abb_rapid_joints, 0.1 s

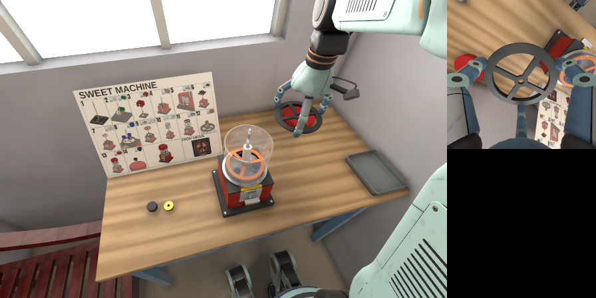R joints 18 -1 99 4 70 -107, 398 -123 251, 1 -1 -100, 4 100 -1, 121, tips 0 -70 147, 59 34 147, -59 34 147. Torso joints 117. Base. Camera 63 189 619, 59 -17 -79, -28 -96 0
MoveAbsJ [18.4,-0.8,98.9,3.7,69.5,-107.2], vmax, fine, tool0;
g_MoveTo 121.0;
Set_thumb [0.0,-70.0,147.3];
Set_index [58.5,33.8,147.0];
Set_middle [-58.9,33.9,147.4];
Set_torso [117.1];
Set_base [0.0,0.0,0.0];

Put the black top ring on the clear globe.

MoveAbsJ [13.6,-5.1,98.4,2.8,74.4,-102.0], vmax, fine, tool0;
g_MoveTo 106.2;
Set_thumb [0.0,-55.7,148.9];
Set_index [40.1,22.8,148.6];
Set_middle [-40.8,23.2,149.1];
Set_base [-0.2,0.2,0.0];
